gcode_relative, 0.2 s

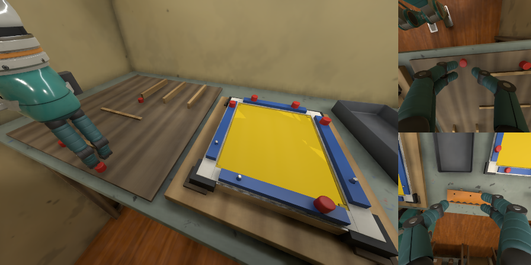R 335 -428 203, 0 0 -100, 1 -100 0, 60, tips 0 -39 145, 12 38 146, -12 38 146. L 307 248 55, -1 -1 -100, 31 95 -2, 25, tips 0 22 145, 12 -20 146, -12 -20 146. Base. Head 12 41. Camera 191 17 246, 74 15 -66, 20 -98 0

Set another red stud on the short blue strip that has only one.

T1 G91 G1 X0.0 Y0.0 Z0.0 A0.0 B0.0 C0.0 S59.9
T2 G91 G1 X-0.7 Y-0.1 Z-5.0 A0.0 B0.0 C0.0 S25.5
